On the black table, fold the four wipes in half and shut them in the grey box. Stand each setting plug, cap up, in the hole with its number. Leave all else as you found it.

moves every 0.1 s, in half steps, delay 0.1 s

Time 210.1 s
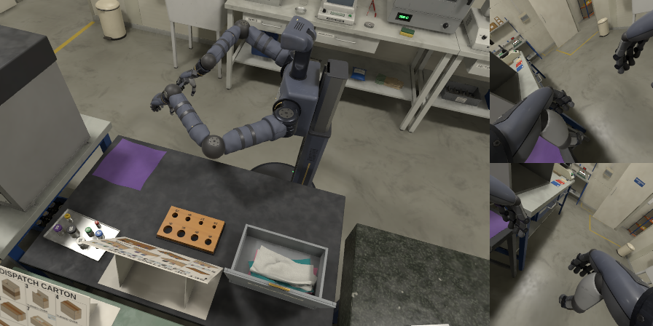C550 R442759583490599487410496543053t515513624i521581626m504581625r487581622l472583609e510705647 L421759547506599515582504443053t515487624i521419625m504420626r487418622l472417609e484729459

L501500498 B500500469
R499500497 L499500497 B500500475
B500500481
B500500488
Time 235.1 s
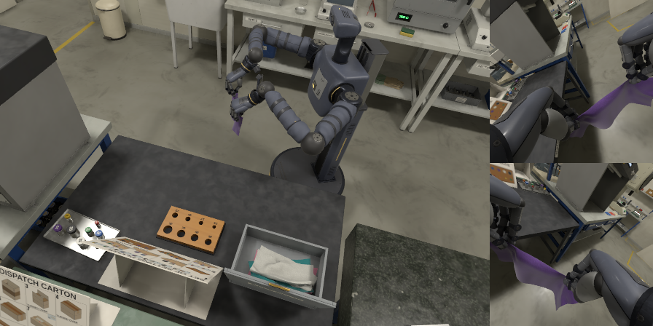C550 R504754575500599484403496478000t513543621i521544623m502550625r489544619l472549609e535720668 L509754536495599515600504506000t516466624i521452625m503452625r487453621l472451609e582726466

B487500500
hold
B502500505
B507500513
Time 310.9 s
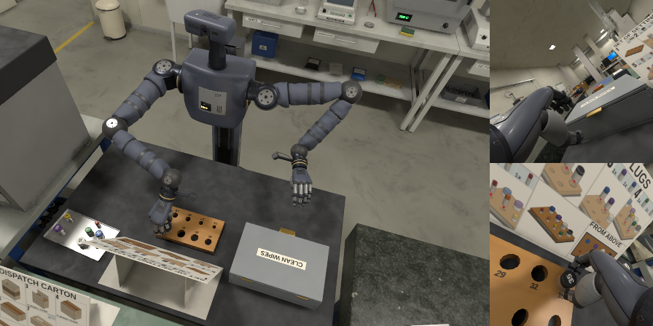C550 R439787402500600500455500411025t514525624i525568626m506562625r490543556l478542551e387723473 L567760419495569428504572569050t515485624i521421626m504421625r488420622l473418610e618690505

Rt504533487i497481493m499485493
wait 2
R500496500
R500500500t503525492i497485496m501490496
Rt501509498i499495499m501497499
R500500500t500499500i500501500m500501500 L502500501
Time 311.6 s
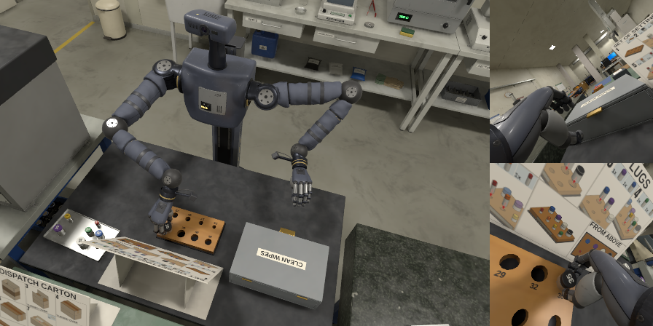C550 R439787402500600500455500411024t514525624i525567626m504561625r490543556l478542551e387723473 L567760419495569428504572569050t515485624i521421626m504421625r488420622l473418610e618689505

Rt500498500i500502500m499502500
Rt500498500i500503500m499504500
Rt500497500i500504500m500505500
Rt501492499i500508499m501513500r500498504l501498504
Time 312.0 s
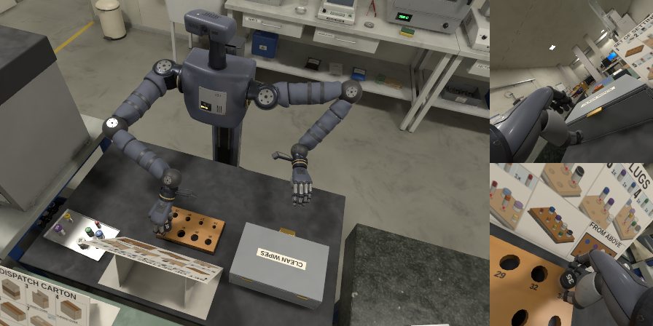C550 R439787402500600500455500411029t514522624i525570626m504563625r490543556l478542551e387723473 L567760419495569428504572569050t515485624i521421626m504421625r488420622l473418610e617689505

Rt501494500i499505500r500499504l500499503
Rt501497500i499503500m502508500r500498507l501498506
Rr500500504l500500503 L498500499
Rr500500503l500500503
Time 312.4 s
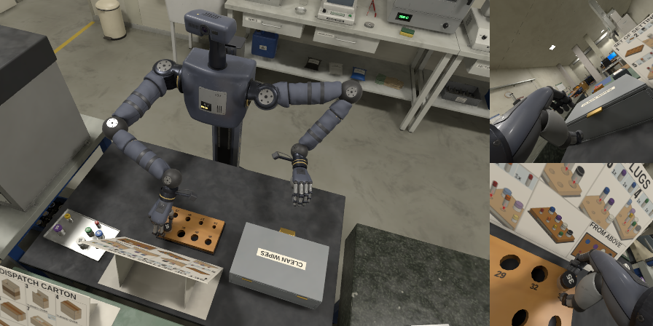C550 R439787402500600500455500411045t514516624i524576626m505576625r490541560l478540555e387723473 L567760419495569428504572569050t515485624i521421626m504421625r488420622l473418610e617689505

Rt500501500r500500502l500500502
Rr500500502
R499500502
Rr500500501l501500501
R500496500r500499501
R498482499
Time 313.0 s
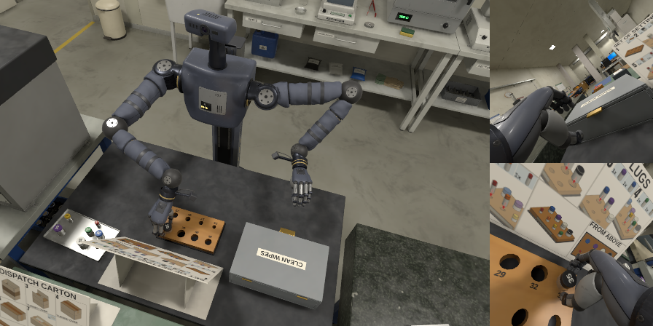C550 R439787402500600500455500411045t515517624i524576626m506577625r490541565l478540559e387723474 L567760419495569428504572569050t515485624i521421626m504421625r488420622l473418610e618690505

R500464500r500499501 L502500501
R495452501
R485450503
R457458507 L499500502
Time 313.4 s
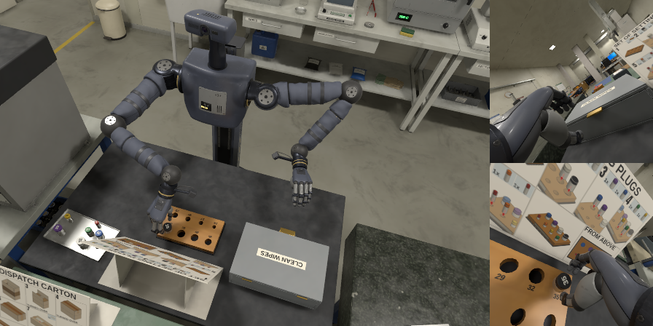C550 R439781402500600500455500411045t515517624i524576626m506577625r490540566l479540559e386720474 L567760419495569428504572569050t515485624i521421626m504421625r488420622l473418610e617689505

R430468512500502500500
R416480516500506500500
R414490517500510500500
R413494514500514500500
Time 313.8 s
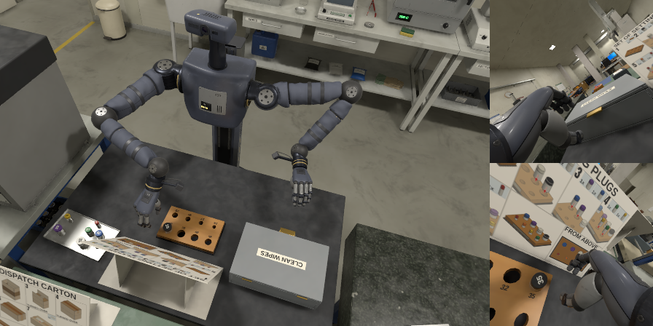C550 R425774404500600500453500412045t515517624i524576626m506577625r490540566l479540559e376715480 L567760419495569428504572569050t515485624i521421626m504421625r488420622l473418610e617689505

R415496515500518500500
R416498516502522501500
R419498513502522501500
R421500505500518500500
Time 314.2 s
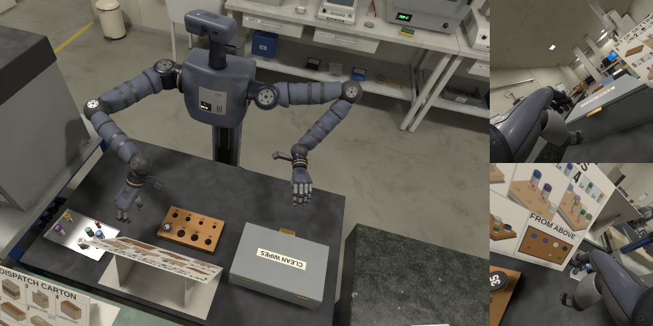C550 R406773408500600500442500418045t515517624i524576626m506577625r490540566l479540559e367714488 L567760419495569428504572569050t515485624i521421626m504421625r488420622l473418610e617689505

R423500497500516500500
R423502481500518500500
R424502463500518500500
R425504449500516500500
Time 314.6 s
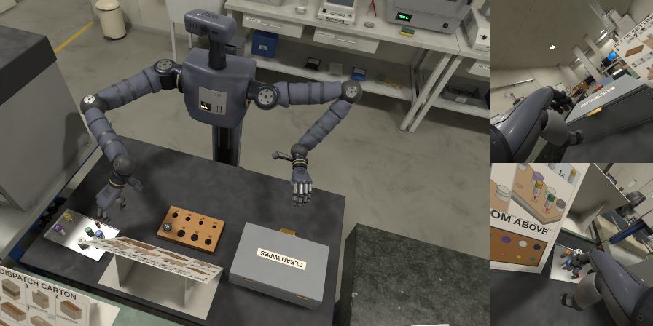C550 R389772406500600500431500427045t515517624i524576626m506577625r490540566l479540559e363713493 L567760420495569428504572569050t515485624i521421626m504421625r488420622l473418610e617689505

R425504442499514502500
R429506440499512502500
R434506443500510500500
R443508451499506502500
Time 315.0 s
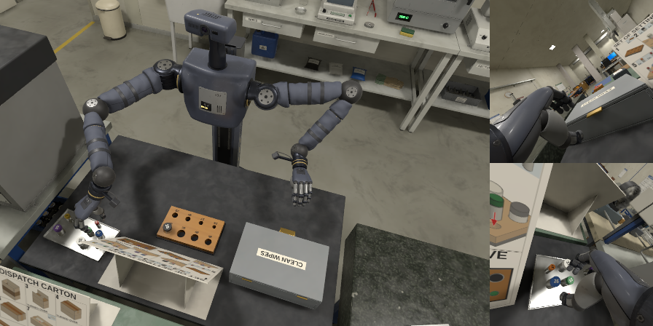C550 R373774394500600500424500435045t515517624i524576626m506577625r490540566l479540559e368714488 L567760419495569428504572569050t515485624i521421626m504421625r488420622l473418610e617689505

R455510462499504502500
R467518474
R477526484
R488520493
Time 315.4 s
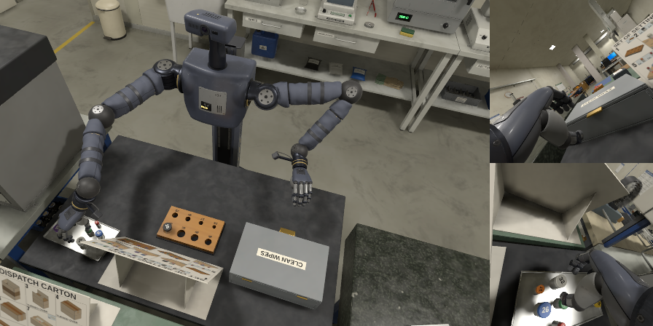C550 R362776386500600501421501438045t515517624i524576626m506577625r490540566l479540559e374716481 L567760419495569428504572569050t515485624i521421626m504421625r488420622l473418610e617689505

hold
hold
hold
R500506500t500501500i500499499m500499500
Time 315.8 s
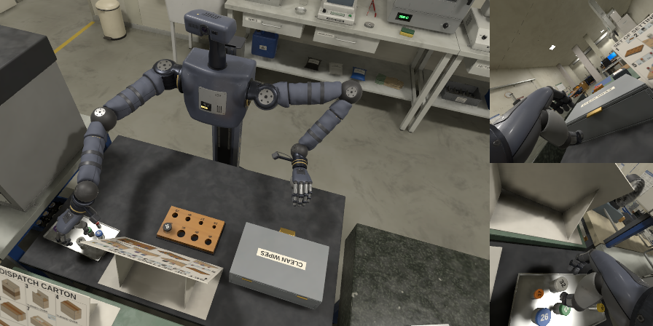C550 R361779385500600500421500438045t515517624i524576626m506577625r490540566l479540559e376718480 L567760419495569428504572569050t515485624i521421626m504421625r488420622l473418610e617689505

R500514500
R500520500i500499500
R500522500
R500522500
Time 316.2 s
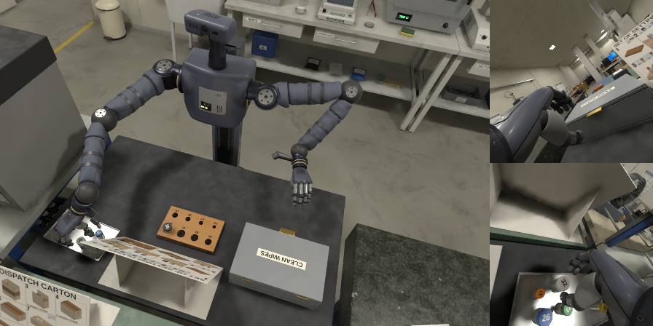C550 R361781385500600500421500438043t515518624i524575625m506576625r490540566l479540559e376719480 L567760419495569428504572569050t515485624i521421626m504421625r488420622l473418610e617689505

R500522500
R500520500
R500518500
R500510500
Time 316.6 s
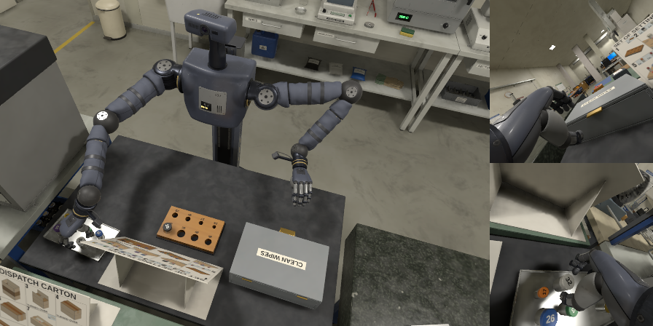C550 R361786385500600500421500438043t515518624i524575625m506576625r490540566l479540559e377721480 L567760419495569428504572569050t515485624i521421626m504421625r488420622l473418610e617689505

hold
hold
Rt500504500i500496500m500497500
Rt500505500i500495500m500496500
Ri500495500m500496500
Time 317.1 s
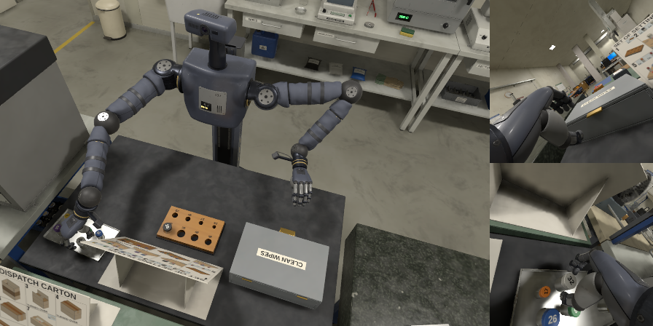C550 R361788385500600500421500438041t515519624i524574625m506575625r490540566l479540559e378722480 L567760419495569428504572569050t515485624i521421626m504421625r488420622l473418610e617689505

Rt500504500i500495500m500496500
Rt500504500i500495500m500496500
Rt500504500i500495500m500496500
Rt500499500i500494500m500496500
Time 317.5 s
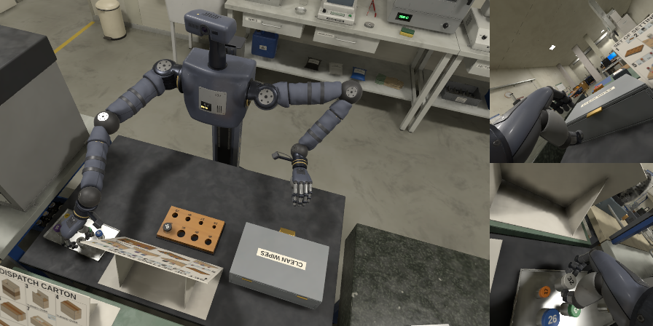C550 R361788385500600500421500438030t515523624i524567626m506570625r490540566l479540559e378722480 L567760419495569428504572569050t515485624i521421626m504421625r488420622l473418610e617689505

Ri500499500m500496501
Rm500496501
Rm500495500
Rm500497500
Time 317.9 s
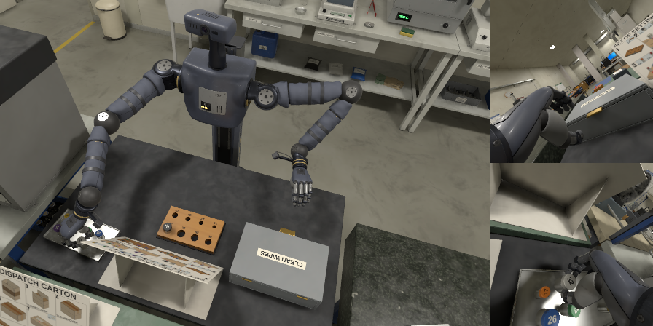C550 R361787385500600500421500438029t515522625i524566626m506565626r490540566l479540559e378722480 L567760419495569428504572569050t515485624i521421626m504421625r488420622l473418610e617689505

Rt501511498i499494498m500496498r500500499
Rt501518496i499491498m500493497r500500497l500500497
Rt501521495i499490497m500492496
Rt501519495r500500497
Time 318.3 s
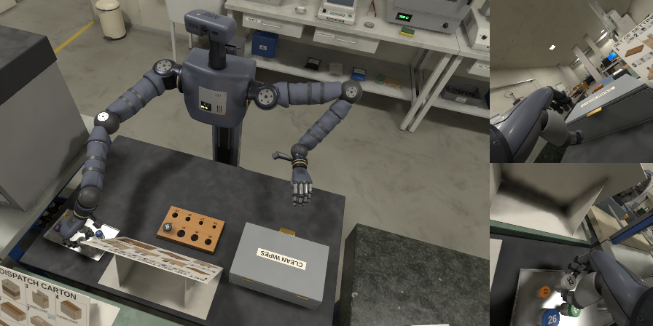C550 R361788385500600500421500438025t515523624i524564625m506563625r490540565l479540558e378722480 L567760419495569428504572569050t515485624i521421626m504421625r488420622l473418610e617689505

Rm499491496r500500497l501501498
Rt502519495l501501498
Rr500500497l501501498
Rr500501497l500500498
R500496500
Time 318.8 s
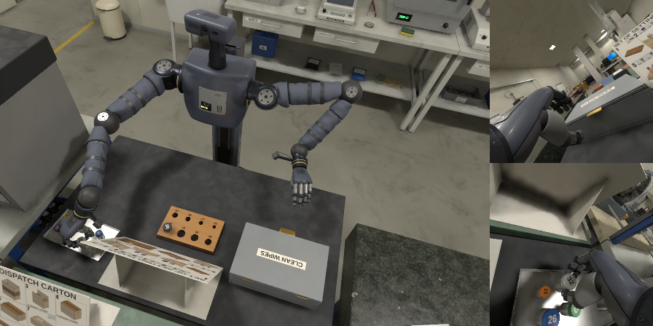C550 R361788385500600500421500438024t515524624i524564625m506563625r490540561l479541555e378722480 L567760419495569428504572569050t515485624i521421626m504421625r488420622l473418610e617689505

R500486500i498490497m500492497r500501497l500500498
R500470500
R502454501t502521494i498489497m500491496r500501498l500501498
R504444505t503524493i498488496m500490495r500501499
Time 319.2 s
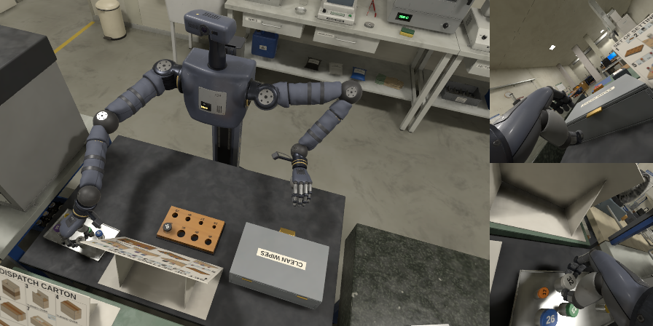C550 R360785385500600500421500438024t515524624i524564625m506563625r490541557l479541552e377720480 L567760419495569428504572569050t515485624i521421626m504421625r488420622l473418610e617689505

R507442508t503526492i497486496m500488495r500502499
R512448519
R526466531500496500500
R536482546500494500500r499501500
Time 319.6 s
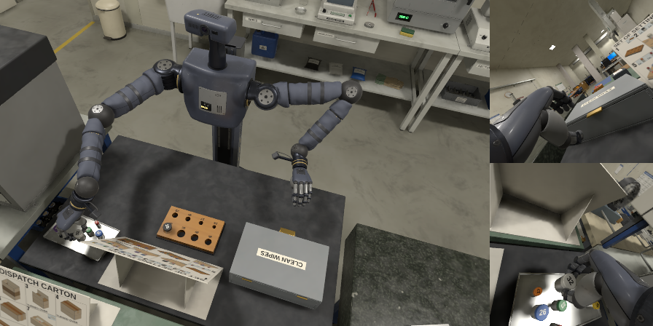C550 R362773387500600500421500438024t515525624i524564626m506562625r490543556l478542551e373715483 L567760419495569428504572569050t515485624i521421626m504421625r488420622l473418610e617689505

R551492560500490500500
R563494567501488498500
R574496568501486498500
R578496564501484498500
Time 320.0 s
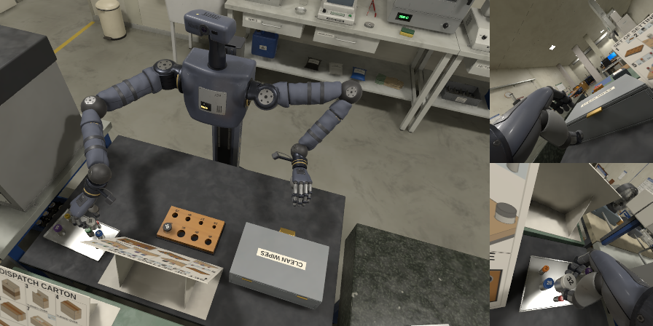C550 R373771399500600500426499433024t515525624i524564626m506562625r490543556l478542551e364713492 L567760419495569428504572569050t515485624i521421626m504421625r488420622l473418610e617689505

R578498553501484498500
R576498537502484501500
R573498517502486501500
R570498499501488498500
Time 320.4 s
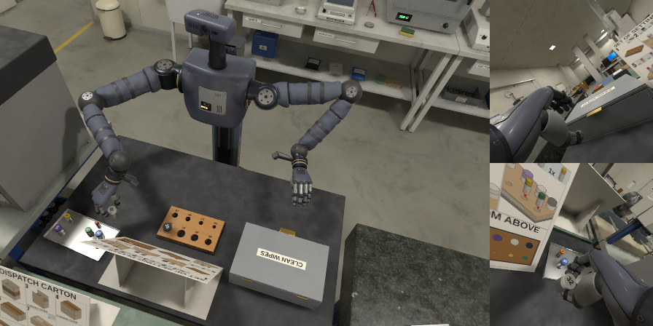C550 R389771411500600499434499425024t515525624i524564626m506562625r490543556l478542551e361712497 L567760419495569428504572569050t515485624i521421626m504421625r488420622l473418610e617689505

R572498489501488498500
R574500485501486498500
R577500483500486500500
R580498482500488500500
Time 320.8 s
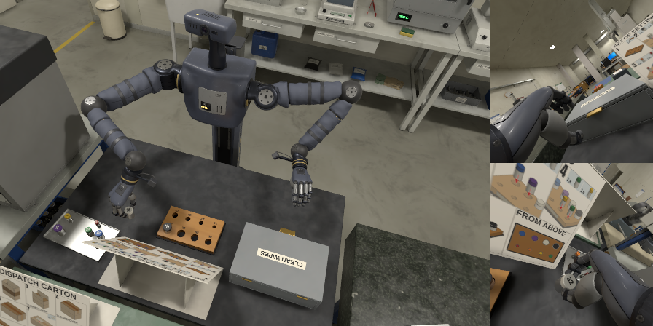C550 R405771409500600500442500419024t515525624i524564626m506562625r490543556l478542551e366713490 L567760419495569428504572569050t515485624i521421626m504421625r488420622l473418610e617689505

R582498483500488500500
R583500481500488500500
R583500481500490500500
R583500481500492500500
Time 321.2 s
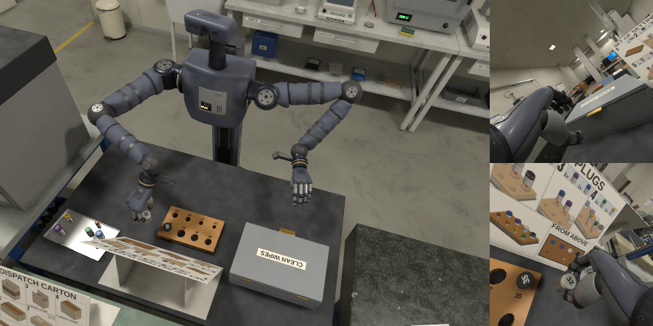C550 R423771405500600500450500413024t515525624i524564626m506562625r490543556l478542551e375714480 L567760419495569428504572569050t515485624i521421626m504421625r488420622l473418610e617689505

R581500480498494499500
R579500479498494499500
R575504479
R569510480
